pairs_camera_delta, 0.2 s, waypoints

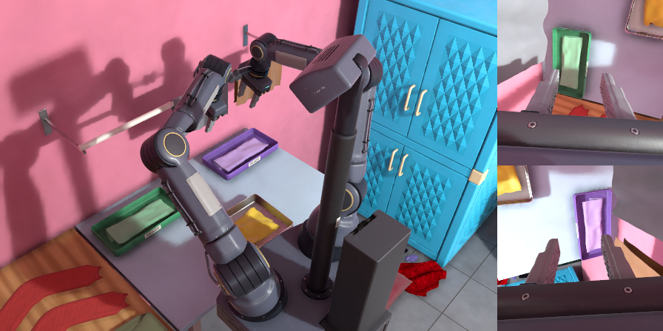R -5 -220 1636, -24 57 79, -67 -68 30, 47. L -141 -133 1532, -23 57 79, 67 68 -30, 47. Base. Camera 1351, 2 -76 -65

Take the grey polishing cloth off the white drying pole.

R: position x=-9 y=-34 z=-15 rotation rx=+1.2 ry=-0.4 rz=+0.5 | L: position x=-10 y=-32 z=-17 rotation rx=+1.3 ry=-0.7 rz=+0.9 | base forward=+0 left=+0 turn_left=+0.0
